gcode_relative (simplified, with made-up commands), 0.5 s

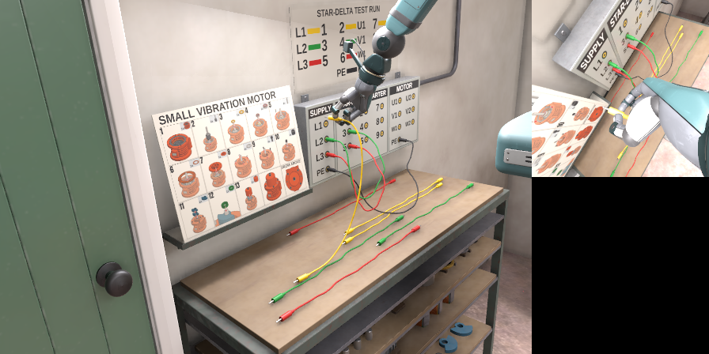R 556 154 1215, 43 68 -59, 20 -71 -68, 0, tips 19 36 106, 18 57 108, 6 45 62. Camera -183 1025 1472, 72 -61 -33, -66 -74 -9

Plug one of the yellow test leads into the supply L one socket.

G91 G1 X37.6 Y-89.6 Z-34.9 A0.7 B1.9 C-11.8 S0.0
